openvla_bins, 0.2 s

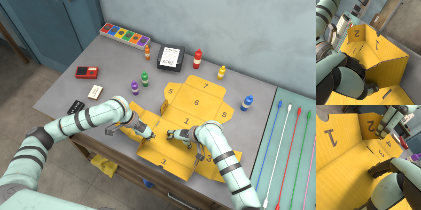R 87 155 943, 0 50 87, -89 -40 22, 81, tips 13 -5 103, 18 88 105, 1 89 105. L -45 126 908, 9 37 93, -89 -38 24, 0, tips 13 -33 104, 17 -43 104, 4 -44 106. Base. Camera 903, -1 -51 -86

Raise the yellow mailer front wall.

128 128 128 128 128 128 250 128 128 128 128 128 128 128 128 128 134 124 141 114 122 132 0 128 128 128 128 128 128 128 128 128 128 128 128
